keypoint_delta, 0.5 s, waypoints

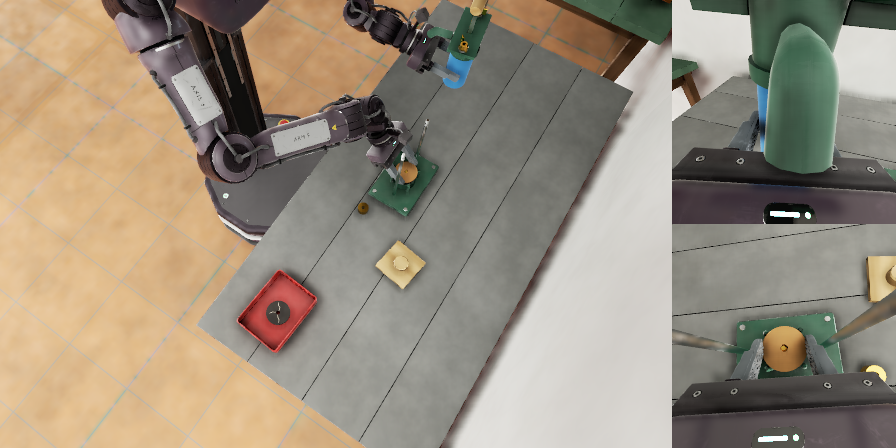R 167 1128 558, 51 80 -31, -56 3 -83, 53. L 298 1030 796, 89 25 -38, -39 0 -92, 57. Base. Camera 1974, -1 94 34, 100 1 0

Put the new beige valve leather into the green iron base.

R499520500508499512494500492 L500498502505498513492498481 B500500500
